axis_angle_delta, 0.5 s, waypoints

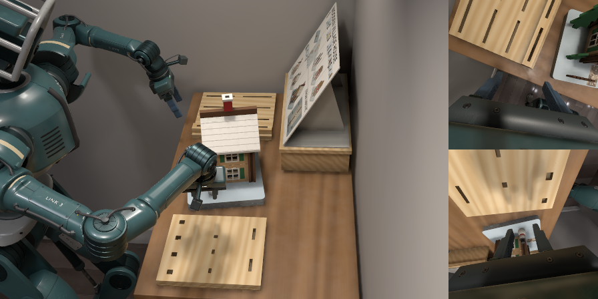R 474 4 121, -9 42 -90, -98 -17 2, 40. L 324 437 114, 34 6 -94, 17 -98 0, 84. Base. Camera 739 -1220 1202, -13 79 -60, 99 12 -6

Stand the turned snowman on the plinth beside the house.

right position: -0.1 -2.0 -0.2; rotation: -0.51 0.79 0.34 0.3
